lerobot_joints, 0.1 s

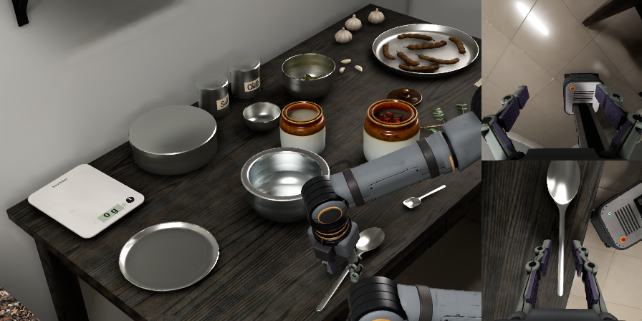R joints 37 -9 35 -21 -84 133, 530 -188 785, -17 -26 -95, -84 55 0, 36. L joints 21 0 78 0 -99 0, 532 217 875, 0 0 -100, 0 -100 0, 106. Torso joints 825. Camera 648 910 1846, 4 -81 -59, -100 0 -7
{"right_j1.pos": 37.0, "right_j2.pos": -8.6, "right_j3.pos": 34.9, "right_j4.pos": -20.7, "right_j5.pos": -84.2, "right_j6.pos": 133.4, "right_grip.pos": 34, "left_j1.pos": 21.3, "left_j2.pos": 0.0, "left_j3.pos": 78.2, "left_j4.pos": -0.1, "left_j5.pos": -99.4, "left_j6.pos": 0.0, "left_grip.pos": 100, "t1.pos": 825.0}

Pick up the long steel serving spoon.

{"right_j1.pos": 38.8, "right_j2.pos": -8.4, "right_j3.pos": 30.3, "right_j4.pos": -20.4, "right_j5.pos": -81.6, "right_j6.pos": 134.4, "right_grip.pos": 34, "left_j1.pos": 21.4, "left_j2.pos": 0.0, "left_j3.pos": 78.1, "left_j4.pos": -0.1, "left_j5.pos": -99.4, "left_j6.pos": 0.0, "left_grip.pos": 100, "t1.pos": 825.0}
